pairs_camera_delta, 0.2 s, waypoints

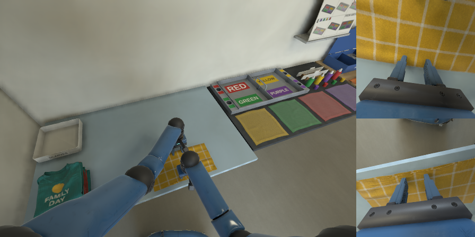R 40 291 847, -4 55 84, -95 24 -20, 41. L -4 190 934, 2 70 71, -95 24 -20, 44. Base. Head 0 50. Camera 879, 0 -64 -77

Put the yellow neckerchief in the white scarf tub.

R: position x=+0 y=+4 z=+5 rotation rx=+0.0 ry=-0.1 rz=+0.0 | L: position x=+0 y=+4 z=+5 | base forward=+0 left=+0 turn_left=+0.0 | head pan=+0.0 tilt=+0.1
